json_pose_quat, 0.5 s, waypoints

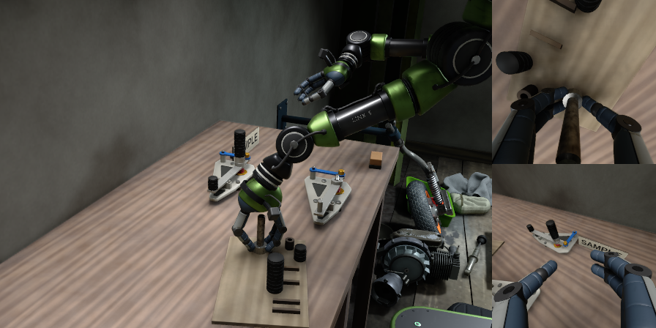R 577 -134 212, 75 33 -57, 40 -91 0, 49, tips 0 -34 145, 12 33 146, -12 33 146. L 586 366 28, 0 0 -100, 88 48 0, 20, tips 0 19 145, 12 -18 147, -12 -18 146. Base. Camera 396 1188 596, 24 -88 -41, -97 -26 0
{"right": {"position": [0.577, -0.134, 0.212], "rotation": [0.095, -0.868, -0.183, -0.452], "gripper": 0.049, "thumb": [0.000, -0.034, 0.145], "index": [0.012, 0.033, 0.146], "middle": [-0.012, 0.033, 0.146]}, "left": {"position": [0.586, 0.366, 0.028], "rotation": [0.001, -0.509, -0.861, 0.000], "gripper": 0.020, "thumb": [0.000, 0.019, 0.145], "index": [0.012, -0.018, 0.147], "middle": [-0.012, -0.018, 0.146]}, "base": [0.000, 0.000, 0.000]}

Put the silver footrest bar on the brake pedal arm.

{"right": {"gripper": 0.050, "index": [0.012, 0.033, 0.147]}, "left": {"position": [0.570, 0.331, 0.080], "rotation": [0.001, -0.463, -0.886, 0.000], "gripper": 0.005, "thumb": [0.000, 0.004, 0.139], "index": [0.012, -0.004, 0.142], "middle": [-0.012, -0.006, 0.143]}}
